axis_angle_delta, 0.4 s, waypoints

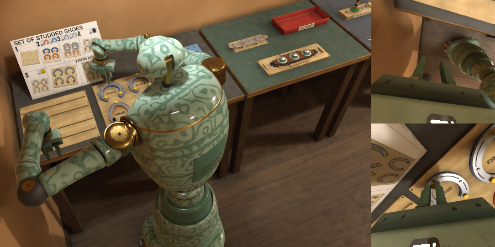R 621 -57 52, 1 0 -100, -78 -62 -1, 13. L 343 400 125, 0 0 -100, -38 -93 1, 35. Base. Camera -628 595 1303, 46 -45 -77, -70 -71 -1

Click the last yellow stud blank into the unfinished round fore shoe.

right position: -0.1 -0.1 -0.6; gripper: 0.0
left position: 0.0 0.0 0.0
base: 0.0 0.0 0.0
